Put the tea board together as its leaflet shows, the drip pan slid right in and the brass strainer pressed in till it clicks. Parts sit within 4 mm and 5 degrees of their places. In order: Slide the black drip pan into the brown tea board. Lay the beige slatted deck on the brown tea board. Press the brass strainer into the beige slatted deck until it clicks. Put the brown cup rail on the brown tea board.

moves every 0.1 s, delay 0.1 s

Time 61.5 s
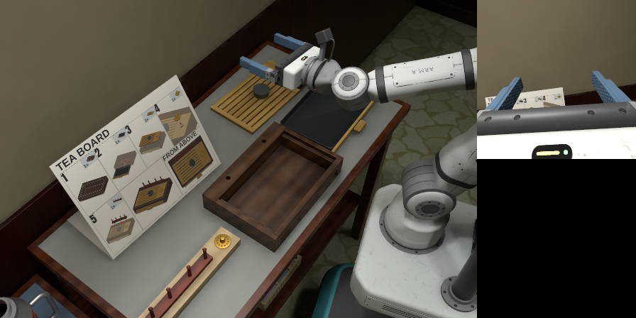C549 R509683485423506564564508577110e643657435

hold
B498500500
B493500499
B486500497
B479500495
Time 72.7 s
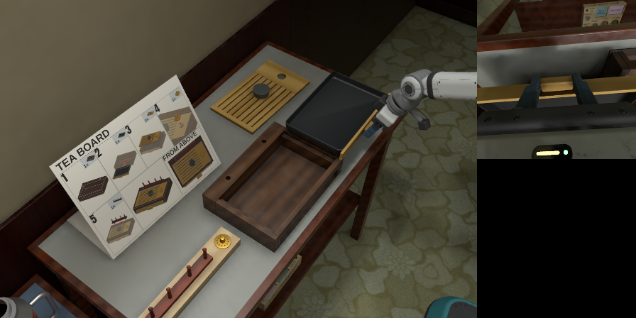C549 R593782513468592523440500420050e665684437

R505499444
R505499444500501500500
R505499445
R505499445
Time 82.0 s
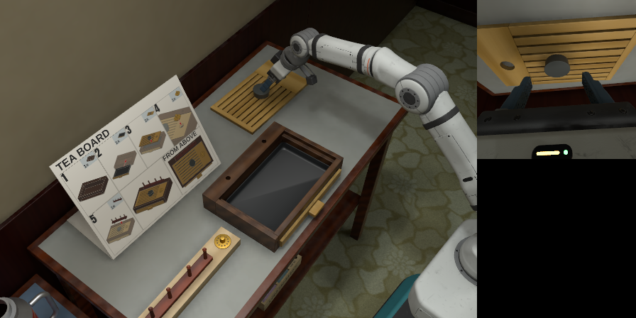C549 R522784575462587530437500422080e605716489

hold
hold
hold
hold
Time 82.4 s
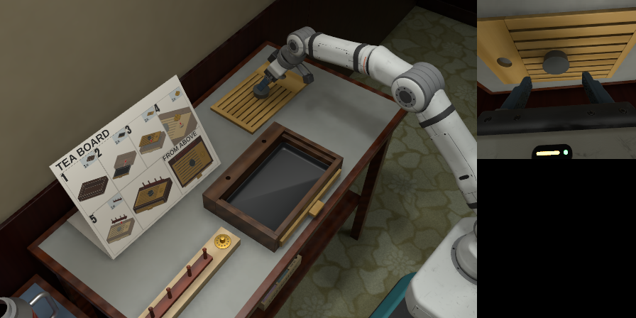C549 R520784574462587530438500421080e604716489

hold
hold
hold
hold
R497507503 B500500500
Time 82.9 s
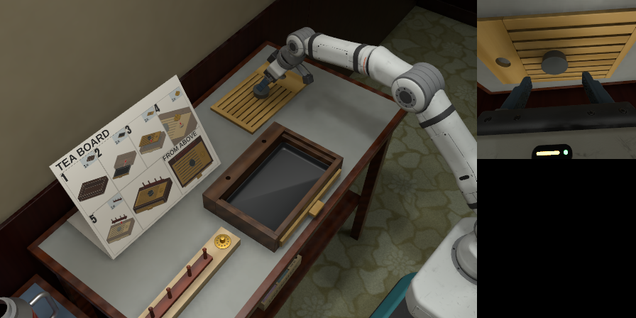C549 R520784573462587530438500421080e604716489

R493516507
R491523510
R490525510
R493523507
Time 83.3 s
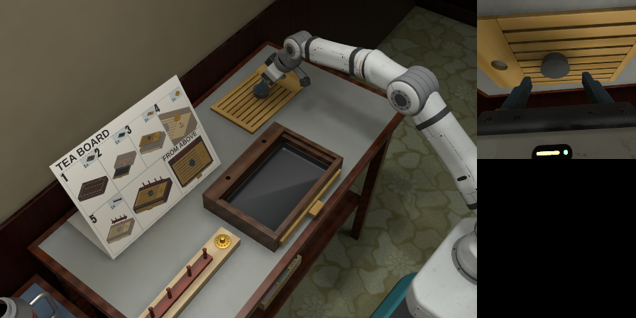C549 R517789576462587530438500421080e602721491

R495518505
R497513503
R499511501
R500506500
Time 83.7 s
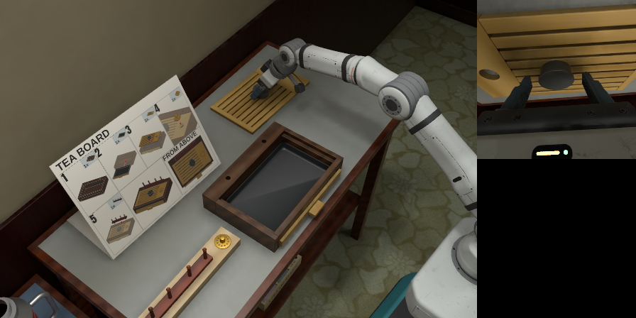C549 R515798578462588530439500421080e599727494

hold
hold
R500500500500500500460
R500499500500500500460
R500499500500500500460
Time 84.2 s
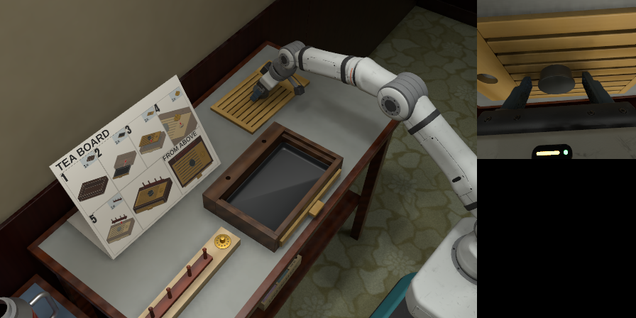C549 R515799578462587530439500421079e599728494

R500499500500500500460
R500500500500500500460
R500500500500500500490
R500500500500500500490
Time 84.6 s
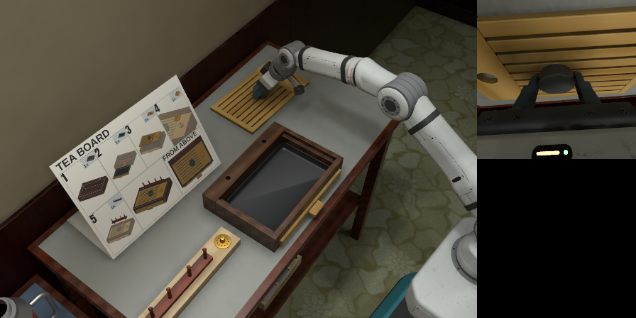C549 R515799578462587530438500421055e599728494

R500500500500500500490
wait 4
R500488500
R500475499
R500460496
R502454489
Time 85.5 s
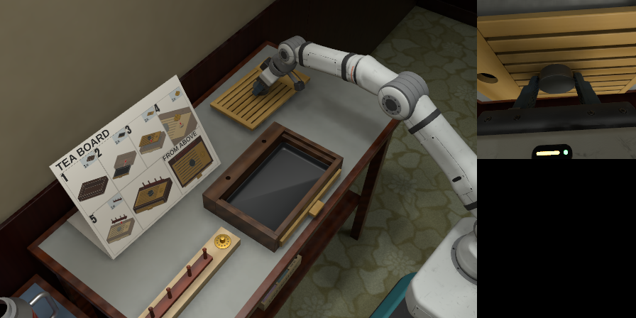C549 R515793578462588530438500421055e599727494

R504459475
R505469461500499500500
R506483451
R508493447500499500500
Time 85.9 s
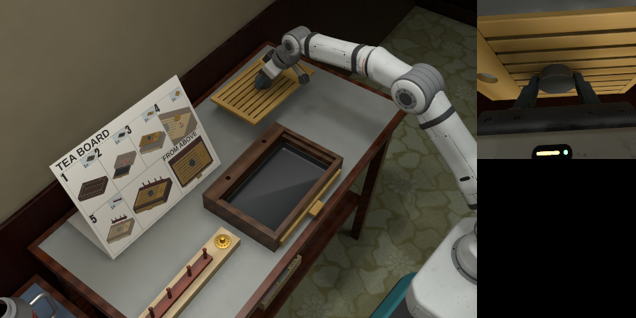C549 R516779566462587530439500421055e603714486

R508499444
R508499443500499500500
R508500444
R508500444499499500500
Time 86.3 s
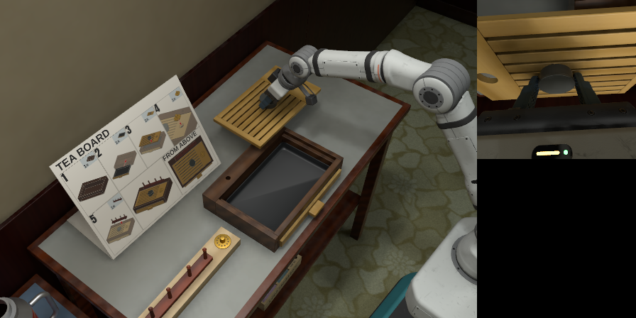C549 R520779540461587530440501420055e611696468

R508500444
R508500444500499500500
R508499444
R507499444500498500500
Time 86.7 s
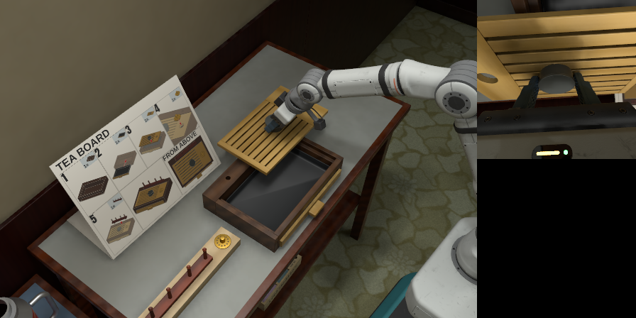C549 R523779519461587529441500420055e615690459

R507500444
R507500445
R507500449
R507500455499499500500
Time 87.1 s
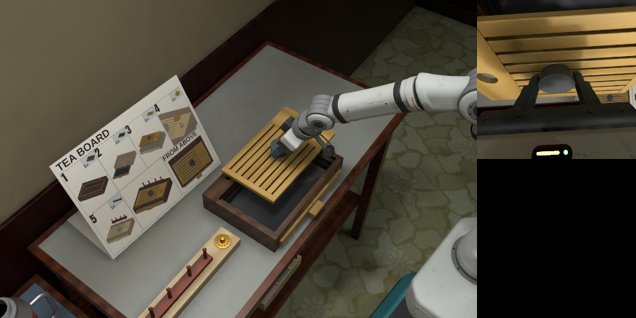C549 R526780494460587529442500419055e623683445

R505500467
R503499479
R501499490
R500499497
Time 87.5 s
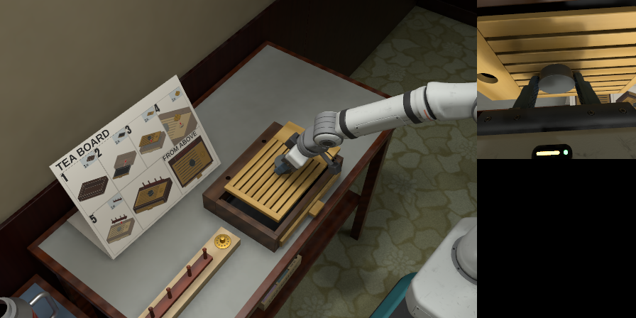C549 R527780484460587528442499418055e626681441

hold
hold
R495500493
R490503487
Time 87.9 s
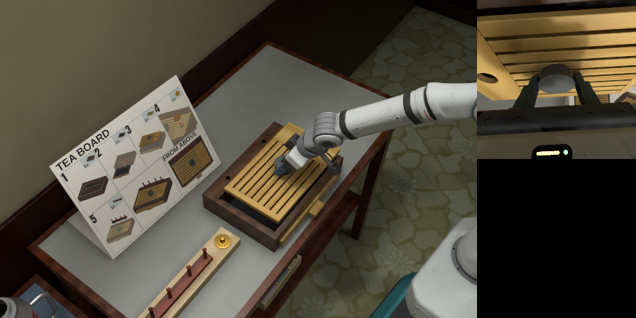C549 R527780484460587528442499418055e626681441

R491507489
R496510495
R499510499
R500511500500500500521
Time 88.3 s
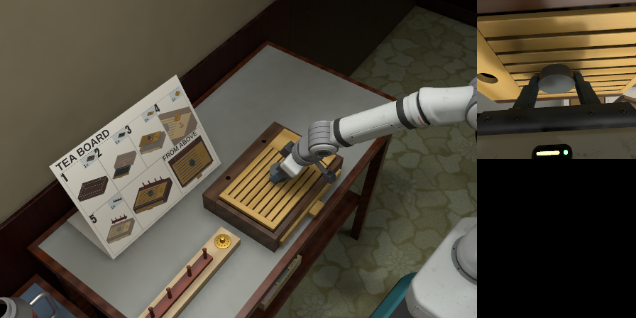C549 R524784480460587528442499418055e622682441

R501506500
R501501500
hold
hold
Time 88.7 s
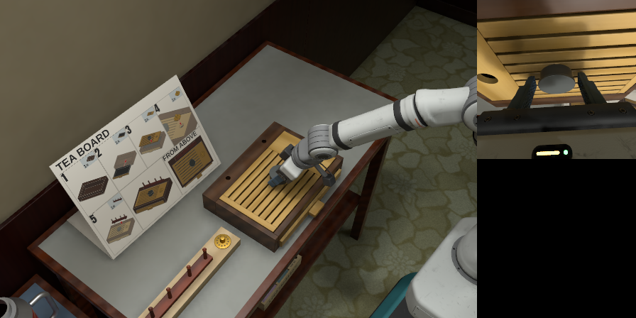C549 R524786480460587528442499418075e621683441

hold
hold
hold
R502489498
R503477495500499500494
